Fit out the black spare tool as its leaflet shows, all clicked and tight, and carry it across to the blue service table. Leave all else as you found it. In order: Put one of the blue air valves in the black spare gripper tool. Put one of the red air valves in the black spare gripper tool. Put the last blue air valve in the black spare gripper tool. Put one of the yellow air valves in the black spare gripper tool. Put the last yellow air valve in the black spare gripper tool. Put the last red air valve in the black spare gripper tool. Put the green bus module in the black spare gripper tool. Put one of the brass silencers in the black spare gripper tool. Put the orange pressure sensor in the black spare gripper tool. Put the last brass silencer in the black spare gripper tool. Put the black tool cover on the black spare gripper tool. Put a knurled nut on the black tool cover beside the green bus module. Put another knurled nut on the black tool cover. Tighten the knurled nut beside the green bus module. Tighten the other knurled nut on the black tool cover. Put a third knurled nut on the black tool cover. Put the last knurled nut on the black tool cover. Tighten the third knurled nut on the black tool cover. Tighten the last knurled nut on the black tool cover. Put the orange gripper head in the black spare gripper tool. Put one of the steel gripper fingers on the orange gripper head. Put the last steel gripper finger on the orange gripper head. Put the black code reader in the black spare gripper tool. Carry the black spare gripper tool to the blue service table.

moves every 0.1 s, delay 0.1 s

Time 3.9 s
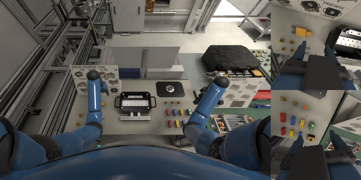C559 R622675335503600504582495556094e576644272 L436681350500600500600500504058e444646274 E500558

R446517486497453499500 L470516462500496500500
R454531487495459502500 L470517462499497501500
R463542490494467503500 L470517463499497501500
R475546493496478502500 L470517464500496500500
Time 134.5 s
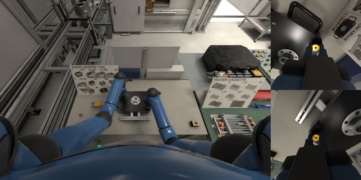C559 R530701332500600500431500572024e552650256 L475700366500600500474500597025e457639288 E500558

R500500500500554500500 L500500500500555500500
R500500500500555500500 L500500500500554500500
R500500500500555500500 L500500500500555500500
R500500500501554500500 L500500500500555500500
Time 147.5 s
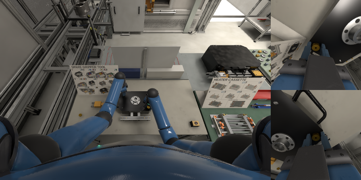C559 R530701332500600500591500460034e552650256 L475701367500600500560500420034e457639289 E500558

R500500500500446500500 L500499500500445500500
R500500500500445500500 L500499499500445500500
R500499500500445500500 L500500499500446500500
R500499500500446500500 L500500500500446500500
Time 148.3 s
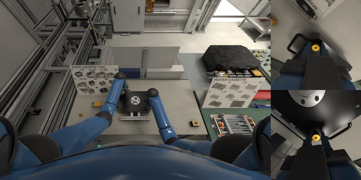C559 R530701332500600500541500591034e552650256 L475701367500600500580500560034e457639289 E500558

R500500500500446500500 L500499500500446500500
R500499500500445500500 L500499500500445500500
R500499500500445500500 L500500499501445500500
R500500500501446500500 L500500499501446500500
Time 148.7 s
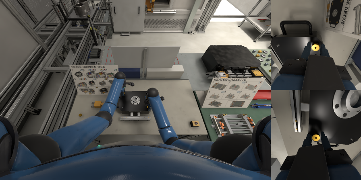C559 R530701332500600499460501592034e552650256 L475701367500600500509500600034e457639289 E500558

R500500499501446500500 L500500500500446500500
R500500499500445500500 L500499500500445500500
R500500500500445500500 L500499500500445500500
R500500500500450500500 L500500500500449500500
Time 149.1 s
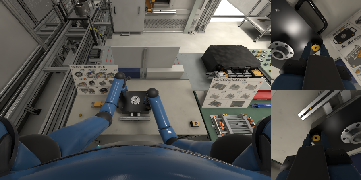C559 R530701332500600500405500532034e552650256 L475701367500600500433500574034e457639289 E500558

R500499500500469500500 L500500500500469500500
R500499500500489500500 L500500500500490500500
hold
R500500499500500500477 L500499500500500500478
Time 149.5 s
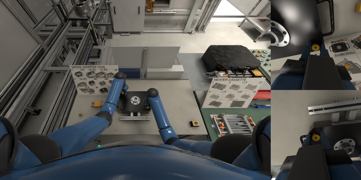C559 R530701332500600500400500494034e552650256 L475701367500600500410500543034e457639289 E500558

hold
R500500500
L500500499
hold
hold
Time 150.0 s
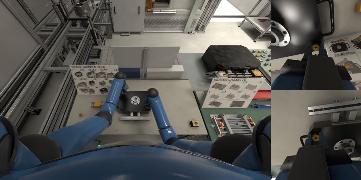C559 R530701332500600500400500494025e552650256 L475701367500600500410500543025e457639289 E500558

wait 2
R500500500500523500500 L500500500500523500500
R500500500500547500500 L500500500500546500500
R500500500500554500500 L500500500500554500500
R500500500500554500500 L499500500500554500500
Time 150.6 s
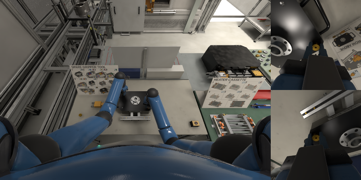C559 R530701332500600500408500538025e552650256 L475701367500600500437500578025e457639289 E500558

R500500500500555500500 L499500500500555500500
R501500500500555500500 L499500500500555500500
R501500500500555500500 L499500500500554500500
R501500500500554500500 L499500500500554500500
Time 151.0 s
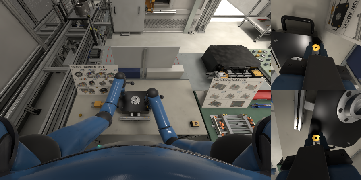C559 R529701332500600500466500594025e552650256 L475701366500600500516500599025e457639289 E500558

R501500500500554500500 L499500500500555500500
R501500499500555500500 L499500500500555500500
R501500499500555500500 L499500500500554500500
R501500499500555500500 L499500500500554500500
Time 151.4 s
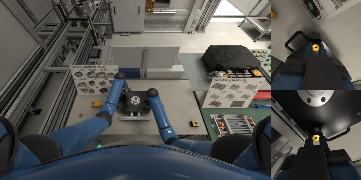C559 R530701332500600500547500588025e552650256 L475701366500600500584500555025e457639288 E500558

R501500499500555500500 L499500500500555500500
R500500499500554500500 L500500501500555500500
R500500499500554500500 L500500501500554500500
R500500499500555500500 L500500501500554500500
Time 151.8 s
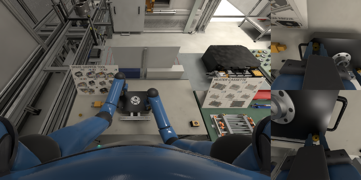C559 R530701332500600500597500525025e552650256 L475701366500600500597500475025e457639288 E500558

R500500499500555500500 L500500500500555500500
R500500499500554500500 L500500500500555500500
R500500499500554500500 L500500500500554500500
R500500499500555500500 L500500500500554500500
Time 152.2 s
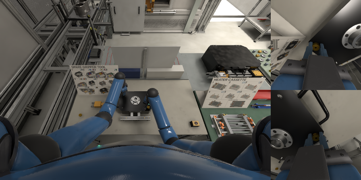C559 R530701332500600500584500445025e552650256 L475701366500600500547500412025e457639288 E500558

R500500499500555500500 L500500500500555500500
R500500499500555500500 L500500500500555501500
R500500499500554500500 L500500500500555501500
R500500499500554500500 L500500500500555500500
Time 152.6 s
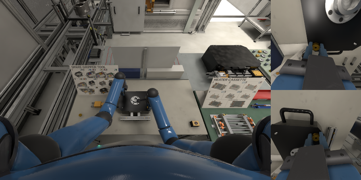C559 R530701332500600500505500400025e552650256 L475701366500600500456500410025e457639288 E500558

R500500500500555500500 L500500500500554500500
R500500500500555500500 L500500500500554500500
R500500500500555500500 L500500500500555500500
R500500500500551500510 L500500500500551500510
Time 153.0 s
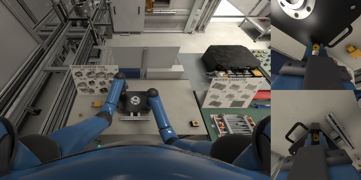C559 R530701332500600500437500422025e552650256 L475701367500600500408500462025e457639289 E500558

R500500500500531500509 L500500500500531500509
R500500500500511500500 L500500500500511500500
hold
hold
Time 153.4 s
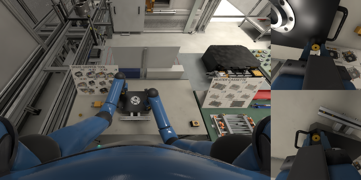C559 R530701332500600500412500452034e552650256 L475701367500600500400500500034e457639289 E500558

hold
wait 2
R500499500500477500500 L500500499500477500500
R500499500500454500500 L500500499500454500500
R500500500500446500500 L500500500500447500500
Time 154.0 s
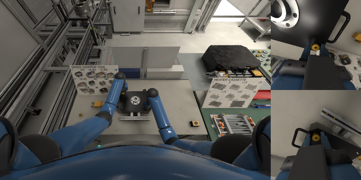C559 R530701332500600500434500425034e552650256 L475701366500600500406500466034e457639288 E500558

R500500499500445500500 L500499500500446500500
R500500499500445500500 L500499500500446500500
R500500500500446500500 L500500500500446500500
R500500500500446500500 L500500500500446500500
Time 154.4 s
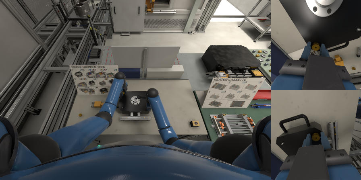C559 R530701332500600500501500400034e552650255 L475701367500600500452500412034e457639288 E500558

R500499500500446500500 L500500500500446500500
R500499500500446500500 L500500500500446500500
R500500500500446500500 L500500500500446500500
R500500500500446500500 L500499499500446500500
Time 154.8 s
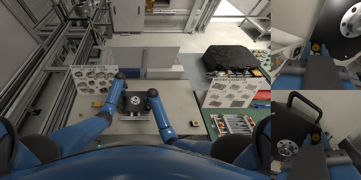C559 R530701332500600500574500433034e552650255 L475701367500600500532500405034e457639288 E500558

R500500499500449500500 L500499499500446500500
R500500499500468500500 L500500500500447500500
L500500500500447500500
L500500500500446500500
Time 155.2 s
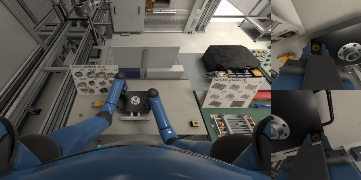C559 R530701332500600500599500486034e552650255 L475701367500600500595500468034e457639289 E500558

L500500500500449500500
L500499500500469500500
L500499500500490500500
hold
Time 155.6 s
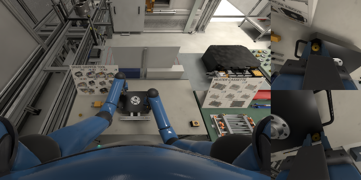C559 R530701332500600500599500485034e552650255 L475701367500600500599501516034e458639289 E500558

R500499500500500500478 L500500499500500500478
hold
hold
hold
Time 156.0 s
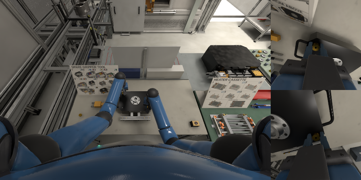C559 R530701332500600500599500485025e552650255 L475701366500600500599500516025e458639289 E500558

hold
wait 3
R500500500500522500500 L500500500500523500500
R500500500500545500500 L500500500500545500500
R500500500500553500500 L500500500500552500500
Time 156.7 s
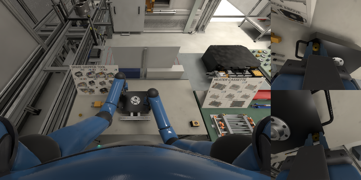C559 R530701332500600500596500472025e552650255 L475701366500600500600500502025e458639289 E500558

R500500500500554500500 L500500500500553500500
R500500500500554500500 L500500500500554500500
R501500500500553500500 L500500500500554500500
R501500500500553500500 L500500500499553500500
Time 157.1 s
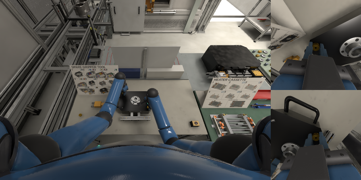C559 R530701332500600500545500411025e552650256 L475701366500600500570501429025e457639288 E500558

R501500500500554500500 L500500500499553500500
R501500500500554500500 L500500500500553500500
R501500499500553500500 L500500500500551500500
R500500500500541500500 L500500500500539500500
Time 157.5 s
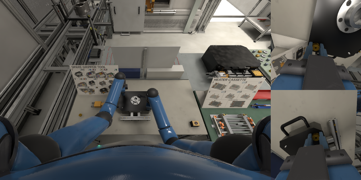C559 R530701332500600500459500409026e552650256 L475701366500600500487500401025e457639288 E500558

R499500500500526500500 L500500500500525500500
R500500500500519500500 L500500500499519500500
R500500500500519500500 L500500500499519500500
R500500500500496500500 L500500500500496500500
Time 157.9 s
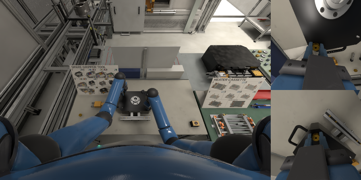C559 R530701332500600500429500429025e552650256 L475701367500600500454500411025e457639289 E500558

hold
hold
hold
hold
L500500500500519500500
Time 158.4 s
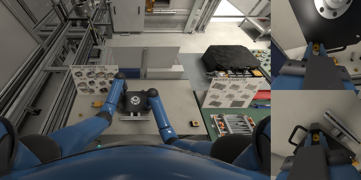C559 R530701332500600500432500427025e552650256 L475701367500600500456500410025e457639289 E500558

L500500500500539500500
L500500500500547500500
L500500500500546500500
L500500500500535500500
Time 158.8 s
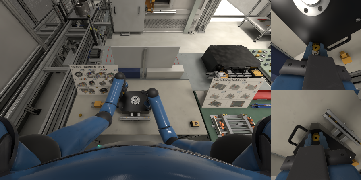C559 R530701332500600500432500427025e552650256 L475701367500600500421500438026e457639289 E500558

L500500500500523500500
L500500500500518500500
L500500499500517500500
L500500499500517500500
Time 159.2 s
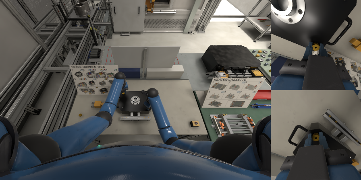C559 R530701332500600500432500427025e552650256 L475701367500600500403500474025e457639289 E500558

L500500500500516500500
L500500500500510500500
hold
hold
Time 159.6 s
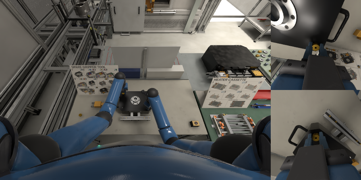C559 R530701332500600500432500427025e552650256 L475701367500600500400500494025e457639289 E500558

R500500500500500500515 L500500500500501500515
hold
hold
hold
hold
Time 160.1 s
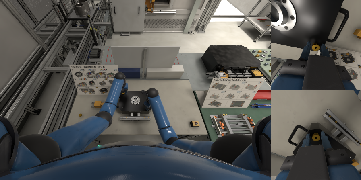C559 R530701332500600500432500427040e552650256 L475701367500600500400500494040e457639289 E500558

hold
hold
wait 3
R500489500 L498489499500498500500
R501478500500499500500 L494479497500495500508
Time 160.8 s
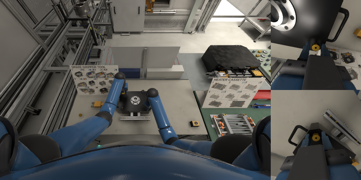C559 R530700332500600500432500427040e552650256 L475699366500600500400500494040e457639288 E500558

R508476498500492500500 L485475492500486500500
R518481495500484500500 L474478487500475500500
R531490492500471500500 L462486482500464500500
R543498490500461500500 L454494478500457500500
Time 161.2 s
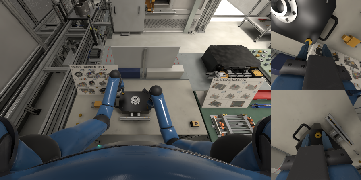C559 R535692331500600500446500416040e552650255 L466691362500600501406500466048e455641285 E500558

R547502490500457500500 L451499476500454500500
R547503490500457499500 L451500476499453500500
R546502490500457499500 L451500477499453500500
R546502490500457499500 L451501478500454500500
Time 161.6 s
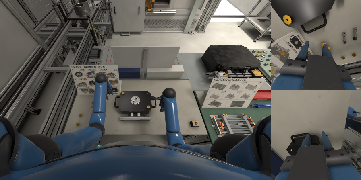C559 R558692326500600500516500401040e555651248 L442690351501600501458501409048e446647273 E500558

R547502490500457499500 L451501477500454501500
R547502490500457499500 L451500477499454501500
R547502490500457499500 L451501477499454500500
R547503490500457499500 L451502477500454500500
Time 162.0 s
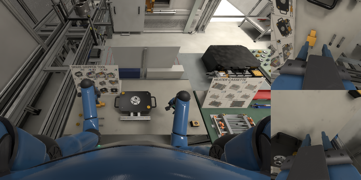C559 R576693322499600500567501426040e556651246 L423690343500600501518501402048e443648267 E500558

R546502491500457499500 L450504477500453501500
R545502491500458499500 L449506477499453501500
R539502492500465499500 L450512477499453500500
R529501494499474499500 L451518477500454500500
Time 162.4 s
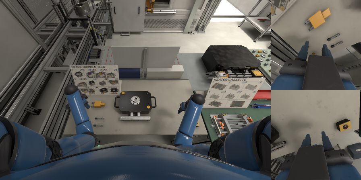C559 R597695317499600501599501485040e558651249 L398693331501600500584500445048e437649263 E500558

R517500497499484499500 L456524479500459501500
R506500499500494499500 L464529484500467501500
R501500500 L475531489500477501500
L484529493500485501500
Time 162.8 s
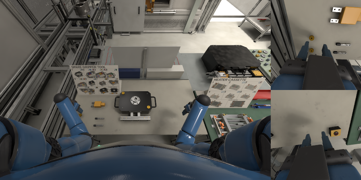C559 R602695316500600500600500500040e559651250 L384704324500600500600500491048e434648262 E500558

L492525497500492500500
L497521499500497500500
L499513499
L499505500
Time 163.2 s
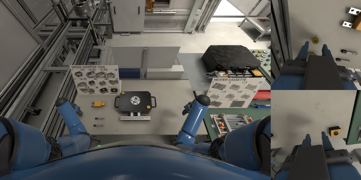C559 R602695316500600500600500500040e559651250 L380715323500600500600500502048e432648262 E500558

L500501500
hold
hold
L500505500
L500514501
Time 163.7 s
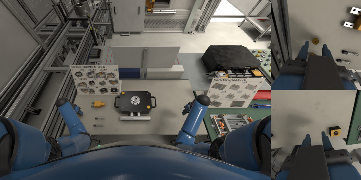C559 R602695316500600500600500499040e559651250 L380715323500600500600500502048e432648263 E500558

L499518502
L499518502
L499513501
hold
